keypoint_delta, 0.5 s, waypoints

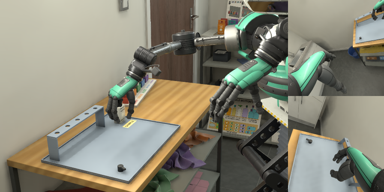R -90 522 1221, 0 100 -1, -87 -1 -50, 30, tips 15 24 124, 24 69 126, 6 70 125, -10 40 66, -21 39 59. L 213 362 856, 0 100 0, 99 0 16, 96, tips 15 12 123, 21 -106 124, 4 -106 125, -13 -107 122, -28 -104 102. Base. Camera 636, -1 34 94, 100 3 0

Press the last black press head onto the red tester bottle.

R497557330500499493503500508t500499500m500500500r500500500l501500499 L500499500500501500500501500 B500500500
